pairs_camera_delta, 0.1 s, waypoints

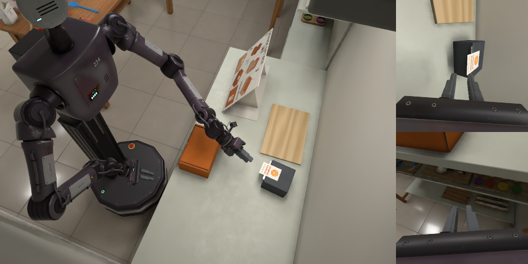R -229 217 1313, 77 31 56, 3 86 -52, 16. L 224 121 1205, 74 63 24, 43 -17 -89, 22. Base. Camera 1996, -1 -52 -86

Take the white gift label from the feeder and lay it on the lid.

R: position x=+0 y=+0 z=+0 rotation rx=+0.1 ry=+0.1 rz=-0.1 | L: position x=+9 y=+7 z=+0 rotation rx=-2.6 ry=-2.2 rz=-1.7 | base forward=+0 left=+0 turn_left=+0.0
